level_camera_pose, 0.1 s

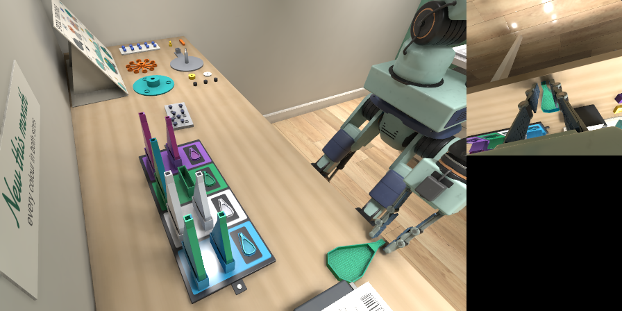R 346 517 305, -37 91 -19, 47 0 -89, 28. Base. Camera 543, 2 68 73, 100 -3 0
R586629326463591481547500411028 B500500500

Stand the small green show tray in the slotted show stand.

R586630326463591481547500412028
